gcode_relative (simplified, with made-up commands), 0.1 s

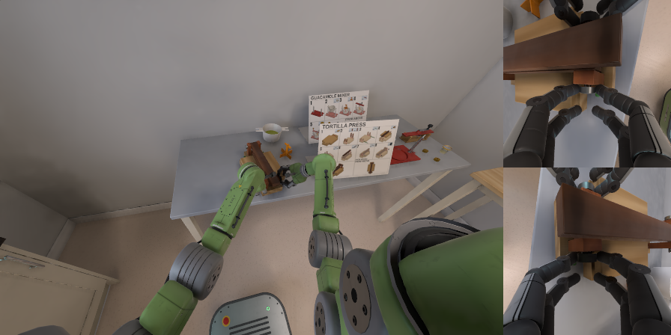R 601 -292 67, 48 37 -80, 83 10 54, 24, tips 18 -19 147, 18 21 147, -18 17 146, -18 -19 146. L 586 -161 67, 45 -25 -86, -90 -11 -43, 21, tips 18 19 147, 18 -18 147, -18 -16 146, -18 16 146. Base. Camera 110 -19 731, 66 -15 -74, -22 -98 0

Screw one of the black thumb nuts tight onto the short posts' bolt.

T1 G91 G1 X0.6 Y-0.5 Z-0.9 A-1.2 B8.3 C0.0 S5.3
T1 M100 (thumb) 0.0 13.6 -6.7
T1 M100 (index) 0.0 -19.2 -9.7
T1 M100 (middle) 0.0 -18.8 -10.3
T1 M100 (ring) 0.0 19.2 -10.2
T2 G91 G1 X0.0 Y0.0 Z0.0 A0.6 B-7.6 C0.0 S2.4
T2 M100 (thumb) 0.0 -9.4 -6.4
T2 M100 (index) 0.0 13.0 -9.8
T2 M100 (middle) 0.0 12.6 -9.3
T2 M100 (ring) 0.0 -12.6 -9.3
